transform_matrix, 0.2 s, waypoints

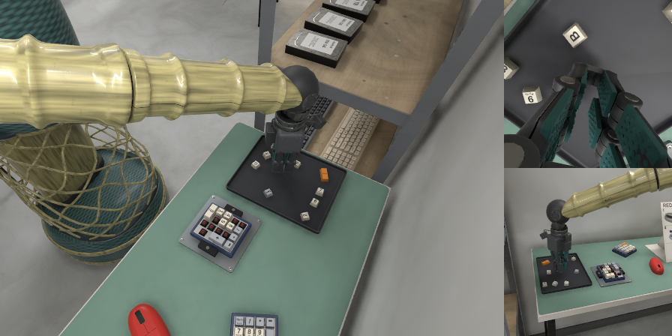R 813 30 47, 1 0 -100, 42 -91 0, 14. Camera 905 -425 658, -21 55 -81, 92 39 3
matrix: 0.909 0.417 0.008 0.813 0.417 -0.909 -0.001 0.030 0.007 0.004 -1.000 0.047; gripper: 0.014

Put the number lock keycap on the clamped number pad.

matrix: 0.909 0.418 0.007 0.813 0.418 -0.909 -0.002 0.030 0.006 0.005 -1.000 0.056; gripper: 0.000
